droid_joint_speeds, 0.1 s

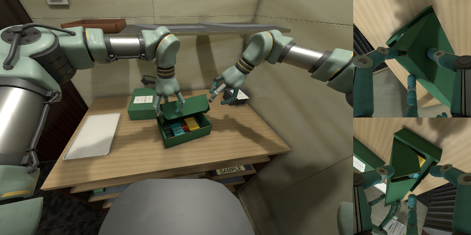R joints 109 42 -98 86 -88 88 0, 568 -178 209, 10 42 -90, -95 -22 -21, 67, tips 0 -42 144, 36 21 144, -36 21 143. L joints 113 15 -102 87 -100 103 51, 510 34 193, 0 -1 -100, 97 25 0, 59, tips 0 38 146, 32 -17 146, -33 -20 146. Torso joints 257. Base. Head 0 43. Camera 109 -2 518, 73 0 -69, 0 -100 0

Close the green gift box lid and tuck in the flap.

[-0.29, 0.28, 0.19, -0.13, 0.30, -0.24, 0.34, 0.53, 0.000, 0.000, 0.000, 0.000, 0.000, 0.000, 0.000, 0.000, 0.000, 0.00, 0.00, 0.00, 0.00, 0.00, 0.00, 0.00, 0.69, 0.000, 0.014, 0.002, 0.000, 0.000, 0.000, -0.010, -0.005, 0.004, 0.000, 0.000, 0.000, 0.00, 0.00, 0.00]
